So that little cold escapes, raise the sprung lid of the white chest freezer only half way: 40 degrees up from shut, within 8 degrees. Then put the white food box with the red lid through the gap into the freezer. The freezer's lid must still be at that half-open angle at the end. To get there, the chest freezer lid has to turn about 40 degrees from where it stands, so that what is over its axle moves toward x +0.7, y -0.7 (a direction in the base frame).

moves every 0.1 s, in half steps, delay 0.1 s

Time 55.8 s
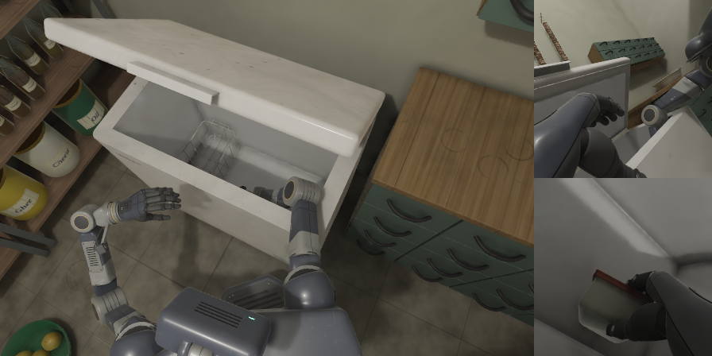C566 R472854365489593464545537581057t519529628i522601624m503601628r486599624l465618591e506734336 L410721321580559511443581487086t515504625i521403625m504402625r488402622l472402606e353763259

R500448500e500454500 L502454495e501456502
R501448497e503454501 L501450496e499454503
R502454499e502458499 L502454499e499456503
R500464500e497468499 L502466499e504464499
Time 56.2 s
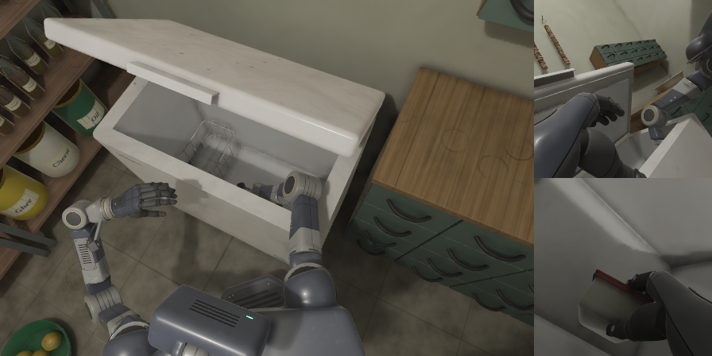C566 R472842365489593464545537581057t519529628i522601624m503601628r486599624l465618591e507723336 L410709321580559511442581487086t515504625i521403625m504402625r488402622l472402606e353752259

R500480500e497484497 L502484499e505478496
Re499500498
L499500498
L499498498
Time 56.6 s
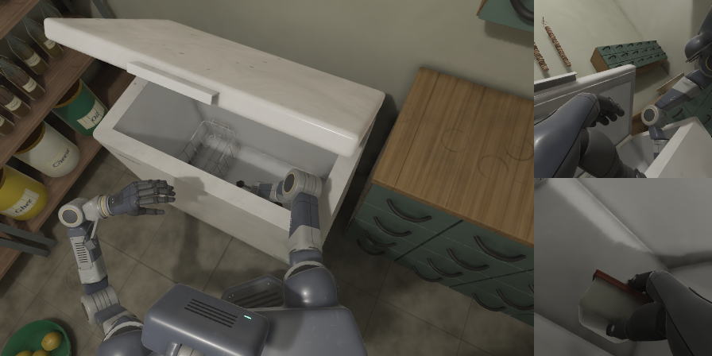C566 R472840365489593464545537581057t519529628i522601624m503601628r486599624l465618591e506721336 L410708322580559511443581487086t515504625i521403625m504402625r488402622l472402606e353749258

hold
hold
R505510496
R508522493498500501500e516532492
